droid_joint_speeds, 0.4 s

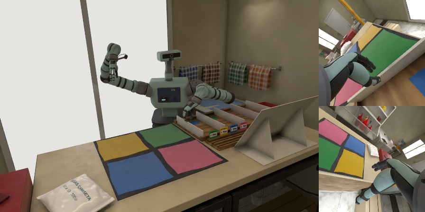R joints 107 85 -43 92 -138 135 164, 441 -333 348, 0 0 -100, 100 0 0, 81, tips 13 -10 103, 18 89 104, 3 90 105. L joints 70 59 -40 103 114 -87 25, 510 137 77, 0 -1 -100, -56 83 -1, 23, tips 13 -21 104, 17 -57 105, 4 -57 105. Torso joints 265. Base. Camera 1800 81 589, -95 -9 -31, -8 100 -5

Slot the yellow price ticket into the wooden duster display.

[0.00, 0.00, 0.00, 0.00, 0.00, 0.00, 0.00, 0.00, 0.000, 0.000, 0.000, 0.000, 0.000, 0.000, 0.000, 0.000, 0.000, 0.20, 0.15, -0.06, 0.04, -0.01, -0.08, 0.43, 0.71, 0.000, 0.000, 0.000, 0.000, 0.000, 0.000, 0.000, 0.000, 0.000, 0.000, 0.000, 0.000, 0.000]
